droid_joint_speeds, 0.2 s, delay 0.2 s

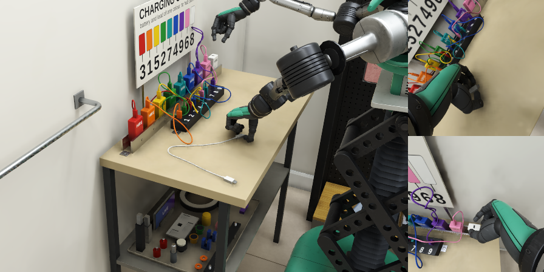R joints 47 33 -23 68 60 -59 25, 661 -249 159, 5 57 -82, 99 -16 -5, 12, tips 15 27 125, 15 66 126, 7 43 74, -10 40 66, -22 39 60. L joints 79 57 -119 116 13 -38 72, 419 151 -4, 9 5 -99, -87 50 -5, 12, tips 17 -28 106, 17 -66 108, 6 -43 74, -10 -41 66, -21 -39 60. Torso joints 309. Base. Camera 28 1398 744, 33 -80 -50, -92 -40 4

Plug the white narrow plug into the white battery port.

[0.00, 0.00, 0.00, 0.00, 0.00, 0.00, 0.00, 0.88, 0.000, 0.000, 0.000, 0.000, 0.000, 0.000, 0.000, 0.000, 0.000, 0.000, 0.000, 0.000, 0.000, 0.000, 0.000, 0.00, 0.00, 0.00, 0.00, 0.00, 0.00, 0.00, 0.96, 0.000, 0.000, 0.000, -0.001, 0.017, 0.000, 0.000, 0.000, 0.000, 0.000, 0.000, 0.000, 0.000, 0.000, 0.000, 0.000, 0.000, 0.000, 0.00]
